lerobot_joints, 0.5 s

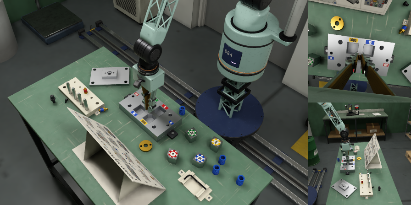R joints 0 44 110 0 26 0, 761 -1 74, 1 0 -100, 0 -100 0, 12. Torso joints 167. Base. Camera 1390 741 1198, -44 -50 -75, -74 67 -1
{"j1.pos": 0.1, "j2.pos": 43.6, "j3.pos": 110.2, "j4.pos": 0.1, "j5.pos": 25.8, "j6.pos": 0.1, "grip.pos": 7, "t1.pos": 166.5, "forward.pos": 0.0, "left.pos": 0.0, "turn_left.pos": 0.0}

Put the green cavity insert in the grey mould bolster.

{"j1.pos": 0.1, "j2.pos": 44.1, "j3.pos": 110.1, "j4.pos": 0.0, "j5.pos": 25.5, "j6.pos": 0.2, "grip.pos": 0, "t1.pos": 166.5, "forward.pos": 0.0, "left.pos": -0.1, "turn_left.pos": 0.0}
